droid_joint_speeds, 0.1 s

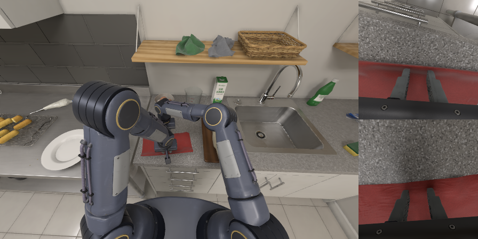R joints -22 73 21 58 -38 71 -138, 522 108 26, -7 -2 -100, 17 -99 0, 29. L joints -42 42 -26 121 -25 19 54, 408 93 26, 20 3 -98, -17 99 0, 28. Torso joints 591. Base. Head 3 48. Camera 53 5 693, 67 3 -74, 5 -100 0

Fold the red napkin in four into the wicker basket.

[0.02, 0.03, -0.02, 0.02, -0.02, -0.06, 0.00, 0.73, 0.01, 0.08, -0.02, 0.01, 0.00, -0.09, 0.02, 0.75, 0.000, 0.000, 0.000, 0.00, 0.00, 0.00]
